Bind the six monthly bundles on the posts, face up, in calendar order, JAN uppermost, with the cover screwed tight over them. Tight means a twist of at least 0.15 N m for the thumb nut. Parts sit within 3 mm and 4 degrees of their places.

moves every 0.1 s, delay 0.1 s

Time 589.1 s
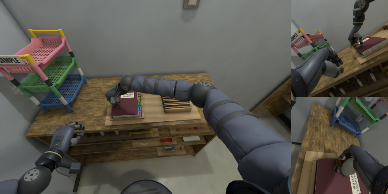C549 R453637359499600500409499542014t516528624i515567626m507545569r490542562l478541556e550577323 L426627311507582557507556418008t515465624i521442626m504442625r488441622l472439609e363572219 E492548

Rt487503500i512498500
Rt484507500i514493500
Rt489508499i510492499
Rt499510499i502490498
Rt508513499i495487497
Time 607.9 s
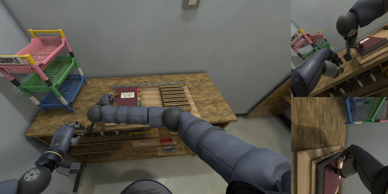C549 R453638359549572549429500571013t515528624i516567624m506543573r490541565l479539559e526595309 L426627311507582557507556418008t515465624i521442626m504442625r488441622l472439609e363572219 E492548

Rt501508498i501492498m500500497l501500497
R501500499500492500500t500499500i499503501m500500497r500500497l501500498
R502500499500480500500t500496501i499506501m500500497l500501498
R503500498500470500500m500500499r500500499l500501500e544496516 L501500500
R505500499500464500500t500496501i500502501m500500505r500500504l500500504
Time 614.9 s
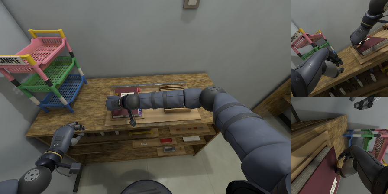C549 R454638359484572568403500478015t515526624i515568625m507543574r490541566l479539559e560580321 L426627311507582557507556418008t515465624i521442626m504442625r488441622l472439609e363572219 E492548

R500500500500500500500t500499500i500496500
Ri500496500
Ri500496500
Ri500496500
Ri501496500
R500500500t501510498i502491497r500500499l500500499
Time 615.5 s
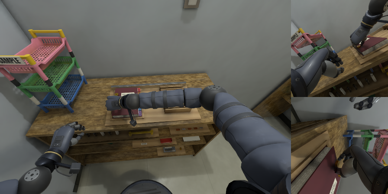C549 R454638359484572568403500478013t515525624i515563626m507543574r490541566l479539559e560580321 L426627311507582557507556418008t515465624i521442626m504442625r488441622l472439609e363572219 E492548

Rt502522494i503481493m500500497r500500497l501500498
Rt503531489i505472487l501500497
Rm500500497r500500497
Rt503530489i506472487m500500497r500500497l501500497
Rm500500497
Rm500500497r500500497l500501498
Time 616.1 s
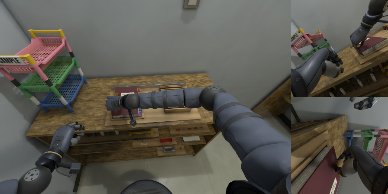C549 R454638359485572568402500478009t516528624i515561625m507544569r490540561l479539555e560580321 L426627311507582557507556418008t515465624i521442626m504442625r488441622l472439609e363572219 E492548

Rm500500497l500500498
R500500500500501500500m500500497r500501497l500500498
R498500499500509500500
R497500499500519500500m500500497r500501498l500501498
R497500500500525500500
R497500500500526500500
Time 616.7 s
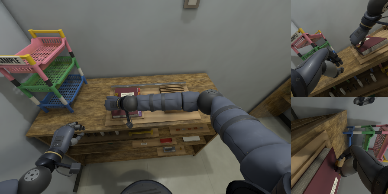C549 R453638359500572569400500501009t513528624i516561625m507544564r490541557l479540552e555589318 L426627311507582557507556418008t515465624i521442626m504442625r488441622l472439609e363572219 E492548

R497499501501526500500m499501499r499501499l500501499
R498499501501527500500t507531488i505473488e468512491
R498499501501527500500
R498499501500525500500
R499499500500517499500
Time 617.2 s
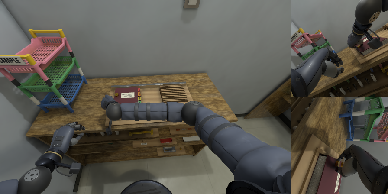C549 R453638359529572563409499542010t512528624i517560625m506545563r490542556l478541551e540596313 L426627311507582557507556418008t515465624i521442626m504442625r488441622l472439609e363572219 E492548

hold
hold
R501500499500500500500t506525491i503478491r500501500l500501500
Rt502510498i501491498
R501500499t500499500i499500500r500499500l500499500
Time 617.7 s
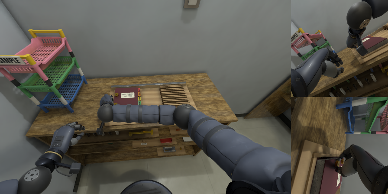C549 R453638359535572560414499552010t513528624i517561625m506545563r490543556l478542551e537596312 L426627311507582557507556418008t515465624i521442626m504442625r488441622l472439609e363572219 E492548

Rt499498500i499502500r500499500l500499500
Rt500497500i500502500
Rt500496500i501503500
Rt501496500i500506500m500499505r500499502l501499502
Ri499507500m500500506r500499506l501499505
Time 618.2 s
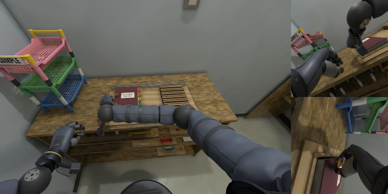C549 R453638359536572560414500552016t513524624i517565625m506545563r490542556l478541551e537596312 L426627311507582557507556418008t515465624i521442626m504442625r488441622l472439609e363572219 E492548

Rt502500500i498507500m500500506
Ri498502500m500500506
R500499500500498500500i499499500m500499505r500500502l500500502
R501499499500489500500m500500502r500500502
R503500499500477500500m500500502r500500502l501500502
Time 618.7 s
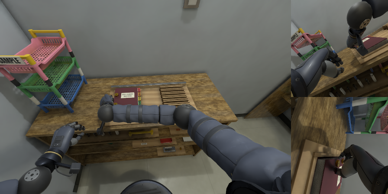C549 R453638359534572561413500549020t515523624i515571625m506543572r490541563l478540557e539596313 L426627311507582557507556418008t515465624i521442626m504442625r488441622l472439609e363572219 E492548

R506501499500466500500r500500502l501500502e545486514
R507501499500461500500m500500502r500500502e548477516
R507500499500462500500l500500501
R505500499499467500500t500504500i500496500l500500501
R502500500499480501500t500505500i500495500
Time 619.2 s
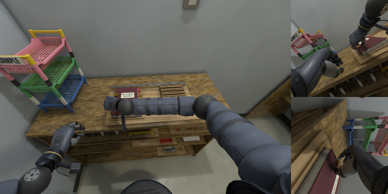C549 R454638358493571570401501489019t515523624i515571625m506543574r490541565l478539559e559584320 L425627311507582557507556418008t515465624i521442626m504442625r488441622l472439609e363572219 E492548

Rt500505500i500495500
R500500500t500505500i500495500
Rt501500500i500495500
Rt500499500i500494500
Rt501506498i501494498
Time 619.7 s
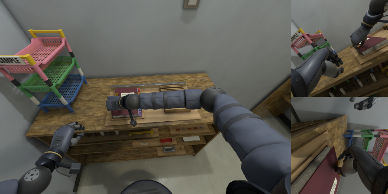C549 R454638358484572568402500478012t515527625i515564626m506544574r490541566l478539559e561582321 L426627311507582557507556418008t515465624i521442626m504442625r488441622l472439609e363572219 E492548

Rt502519494i503484494m500500498r500500498l501500498
Rt503530489i505475489m500500497r500500497
R501500500500499500500t503532487i505472487l501500497
Rt503531488m500500497r500500497
Rm500500497r500500497l501500498
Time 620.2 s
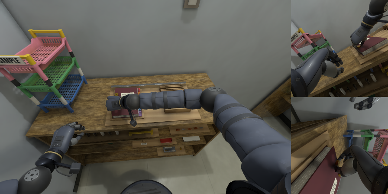C549 R454638358484572568403500477009t515530624i515562625m506544572r490541563l479539557e561581321 L426627311507582557507556418008t515465624i521442626m504442625r488441622l472439609e363572219 E492548

Rm500500497l500500498
Rm500500497r500500497l500500498
hold
R500500500500501500500m500500497r500501497l500501498
R499500499500509499500
R497500499500518499500i505471487m500500497r500501498l500501498
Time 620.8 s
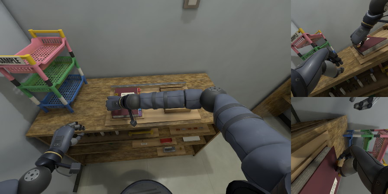C549 R454638358488572568402500482009t515530624i516562625m506544566r490541558l478540553e560584320 L426627311507582557507556418008t515465624i521442626m504442625r488441622l472439609e363572219 E492548

R497500499500523500500
R497499500500524501500
R497499500501524500500i505472487m500501498r500501499l500501499
R498499501501523499500e473511492
R499500503501515500500
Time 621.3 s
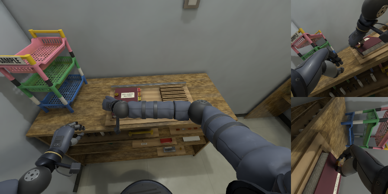C549 R453638358517572567403500524008t514530624i516561625m506545563r490542556l478542551e548595315 L426627311507582557507556418008t515465624i521442626m504442625r488441622l472439609e363572220 E492548

R501500503501506500500t504527490i504476490r499501499
Rt505530487i504475488
Rt502528488
Rt500525489i505474488
Rt500524490
R500501501500500500500
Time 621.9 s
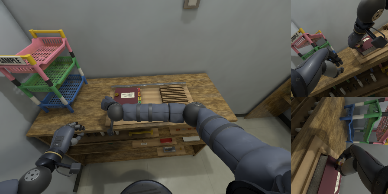C549 R453638357520572566404500529003t518535623i516560624m507545562r490543556l478542551e547595314 L426627311507582557507556418008t515465624i521442626m504442625r488441622l472439609e363573220 E492548

hold
Rt500525489i504476488
hold
R503501504i504476488
Rt500520492i503480491m500500502r500500501l500500501
Rt498505498i500495498m500500504r500499504
Rt497491501i498509501m500500507r501498509l501497505
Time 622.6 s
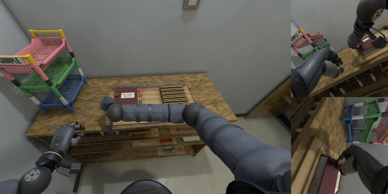C549 R453638357520572566404499530000t519537623i517557624m507545564r490542557l478542552e546596314 L426627311507582557507556418008t515465624i521442626m504442625r488441622l472439609e363573220 E492548

Rt496487501i497513501m500499506r500498506l501498505
Rt496485502i498515502
Rt497489501m500500502r500500502l500500502
Rt499497500i500502500m500500502l500500502
Rt500501500m500500502r500500502
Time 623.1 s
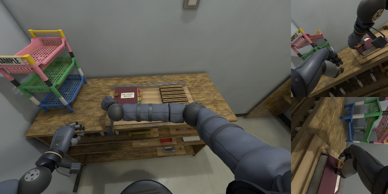C549 R453638357520572566404500530022t514521624i515572626m507544571r490541564l478539557e546596314 L426627311507582557507556418008t515465624i521442626m504442625r488441622l472439609e363573219 E492548

Ri500498500m500500502r500500502l501500502
Rm500500502
R501500501500494500500i500499500
R503500503500486500500m500500502
R505500504500478500500
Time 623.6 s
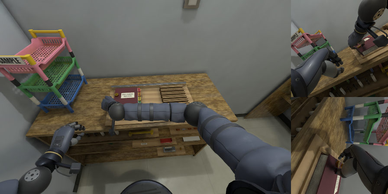C549 R453638358514572568402500520019t515523624i515570625m507544573r490541566l479539559e550594315 L426627311507582557507556418008t515465624i521442626m504442625r488441622l472439609e363573219 E492548

R505500503500472500500
R504500501500473500500
R502500500500477500500
R501500500499485500500
R501499501
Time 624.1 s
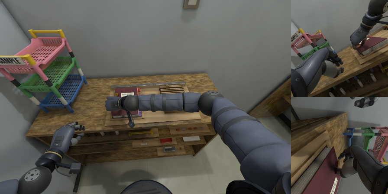C549 R454638359485572568402500478019t514523624i515570625m507544574r490541566l479539559e560583320 L426627311507582557507556418008t515465624i521442626m504442625r488441622l472439609e363573219 E492548

hold
R500500500500500500500
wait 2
Rt501502500i500498500
Rt501505500i500495500
hold
Rt500505500i500495500
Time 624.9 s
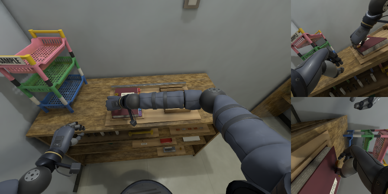C549 R454638359485572568403500478015t515526624i515567625m507544574r490541566l479539559e560583320 L426627311507582557507556418008t515465624i521442626m504442625r488441622l472439609e363573219 E492548

Rt500499500i500495500
Rt500499500i500495500
Rt500502499i500498499
Rt501515496i502487495m500500498r500500498l500500499
Rt502527491i504477490m500500497r500500497l500500497
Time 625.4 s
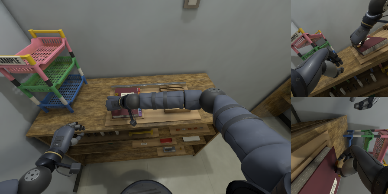C549 R454638359485572568403500478011t515527624i515562625m507544574r490541566l479539559e560583320 L426627311507582557507556418008t515465624i521442626m504442625r488441622l472439609e363573219 E492548

Rt503532488i505471487
Rm500500497r500500497
R499500499500507500500m500500497r500500497l501501498
R497501499500517500500t503529489m500500497l501501498e489521491
R496501499500523500500m500500497r500500497l501501498
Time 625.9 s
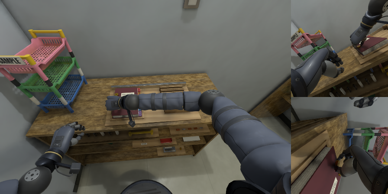C549 R453639359495572569400500493009t514528624i518561625m507544569r490541561l479540555e558587319 L426628311507582557507556418008t515465624i521442626m504442625r488441622l472439609e363573219 E492548

R497500499500526500500t504530488m500500497l500500498
R497500500500526500500
R497500501501526499500t508531487i503473487m500500497r500501497l500500498
R499500501501519499500
hold
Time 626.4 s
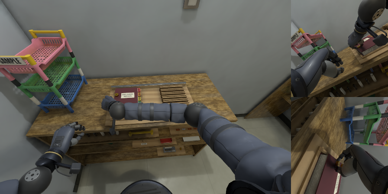C549 R453639358521572566405500530006t516530624i516559624m507544565r490541558l479540552e546597313 L426628311507582557507556418008t515465624i521442626m504442625r488441622l472439609e363573220 E492548

Rt504528489i505476489m500501498r499501498l500501499
hold
hold
hold
R500500501500500500500t501525490i505476489r500501500
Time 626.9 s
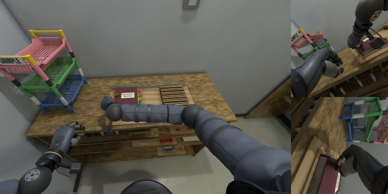C549 R453638358522572566405500532004t518533623i516558624m507545563r490542556l478541551e545597313 L426628311507582557507556418008t515465624i521442626m504442625r488441622l472439609e363573220 E492548

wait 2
R502501504t500525490i504477489
hold
Rt500522491i504480490m500500501
Rt498508497i501494497m500499505r500500503l500499501
Rt496493501i498509501m499499508r500497505l501498505
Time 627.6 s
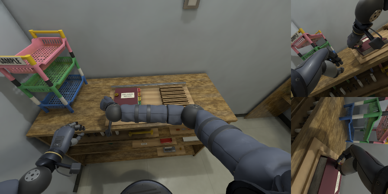C549 R452638357521573565405500531000t518536623i517555624m507545564r490543557l478541551e545597313 L426628311507582557507556418008t515465624i521442626m504442625r488441622l472439609e363573220 E492548

Rt497488502i498515502m499499509r500498505l501498508
Rt496486501i497517502r500499503
Rt496486501i499510501m500499503r500500502
Rt497491500i499502500m500500502r500500502
Rt500499500i500499500r500500502l500500501
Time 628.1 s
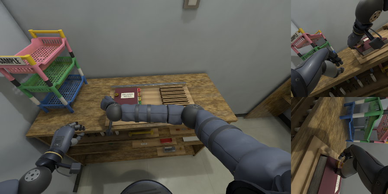C549 R453639357522572565405500532022t514520624i515572625m506543573r490541563l479539559e545597312 L426628311507582557507556418008t515465624i521442626m504442625r488441622l472439609e363573219 E492548

R501495501t501503500r500500502
R502488504i500499500r500500502
R502485512501495500500r500500502
R502486520500486499500
R502490529500477499500
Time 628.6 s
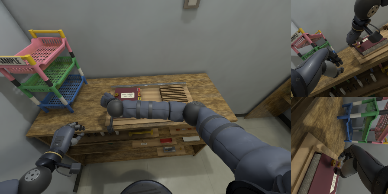C549 R453633362516572568403501523019t515523624i515571625m506543574r490541566l479539560e548593316 L426628311507582557507556418008t515465624i521442626m504442625r488441622l472439609e363573219 E492548

R502496535500471500500
R502500535499471501500
R501500529499476501500
R501498521500484501500e498465512
R501498510e498480506
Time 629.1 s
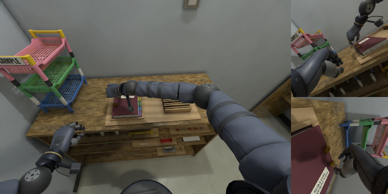C549 R452632378486572568402500479019t515523624i515571625m506543574r490541566l479539560e553575323 L426628311507582557507556418008t515465624i521442626m504442625r488441622l472439609e363573219 E492548

R501499503
hold
hold
hold
R499504499
R499507499
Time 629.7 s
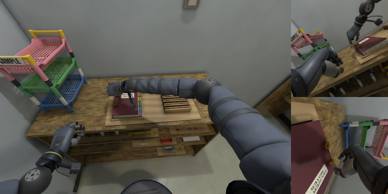C549 R452632379485572568403500478019t515523624i515571625m506543574r490541566l479539560e553574324 L426628311507582557507556418008t515465624i521442626m504442625r488441622l472439609e363573219 E492548

R500511500
R501512501
R500512500
R500509500t500503500i500496500
Rt500504500i500495500
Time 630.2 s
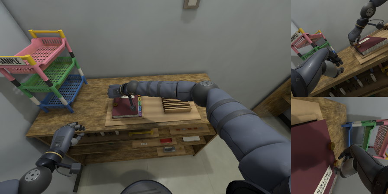C549 R452638379485572567403500478019t515523624i515571625m506543574r490541566l479539560e552577323 L426628311507582557507556418008t515465624i521442626m504442625r488441622l472439609e363573219 E492548

Rt500504500i500495500
Rt500504500i500494500
Rt500504500i500494500
Rt500499500i500494500
Rt501510497i502489496m500500499r500500499l500500499
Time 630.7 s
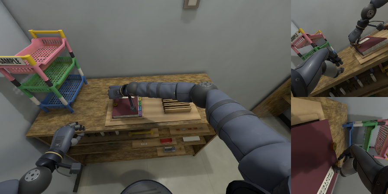C549 R452639379485572568403500478012t515527625i515564626m506544574r490541566l479539560e552578323 L426628311507582557507556418008t515465624i521442626m504442625r488441622l472439609e363573219 E492548

Rt502522493i504479492m500500497r500500497l500500497
Rt504532487i506471486l501500497
Ri505472487m500500497r500500497
Rt503531488i505471487m500500497r500500497l501501497
R500500500t503527490i505474489m500500497
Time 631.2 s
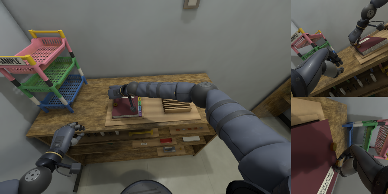C549 R452639379485572568403500478009t516529624i515562625m506544570r490540562l479539556e552578323 L426628311507582557507556418008t515465624i521442626m504442625r488441622l472439609e363573219 E492548

Rt501518494i503482493m500500497r500500497
R500500500500501500500t501514497i502487496m500500497r500501497l500500498
R498501500500508500500t501514496m500500497l500500498
R497501500500516500500m500500497r500501497l500500498
R497500500500521500500t502518495i503484495m500500497l500501498
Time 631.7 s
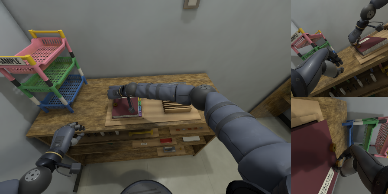C549 R452639378492572569401500489010t514528624i515562625m506544566r490541558l479540553e550583321 L426628311507582557507556418008t515465624i521442626m504442625r488441622l472439609e363573219 E492548

R497500501501523500500t503521493i504481493m500500497r500501498
R497500502501523500500t503524492i504478491m500501498
R498500502501523500500t503527490i503475489r499501499l500501499
R498500502500523500500t504530489i503473488e474506493
R498501501500523500500t503527490i500476489e472495497
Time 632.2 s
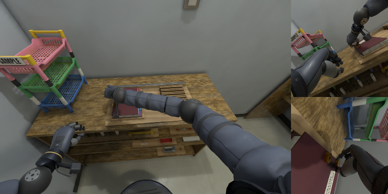C549 R451638379521572566405499531009t516529624i523561625m506545563r490542556l478542551e540592315 L426628311507582557507556418008t515465624i521442626m504442625r488441622l472439609e363573220 E492548

R498503501500523499500t503530488i497474487r500501500e469488499
R499501505501523499500t506531487i502473487e466486497
R500501506500523499500e464490492
R501500506500522499500t505527490i503478491
R502500505500515499500t502511497i502490497
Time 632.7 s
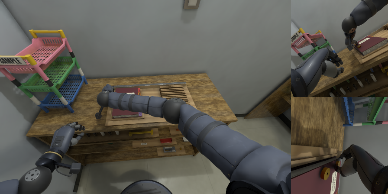C549 R451638379547572551427499569008t515530624i518560625m506545563r490543556l478542551e522587312 L426628311507582557507556418008t515465624i521442626m504442625r488441622l472439609e363573219 E492548

R503500504500507499500t499499500i501500500
Rt499498500i499502500
Rt499497500i499503500
Rt499497500i499503500
R502501501t500496500i499505500m500499504r500498503l500499503
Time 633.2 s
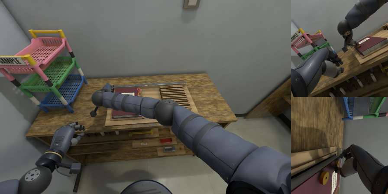C549 R451638379549572549430500571014t514526624i517565625m506545563r490543556l478542551e519587310 L426628311507582557507556418008t515465624i521442626m504442625r488441622l472439609e363573219 E492548

R501501500i498506500m500500506r500499503
Rt501499500i498507500m500500506r500498506l501498506
Rm500500506r500500504l500499504
Ri499500500m500500502l500500503
Ri500498500m500500502r500500502l500500502
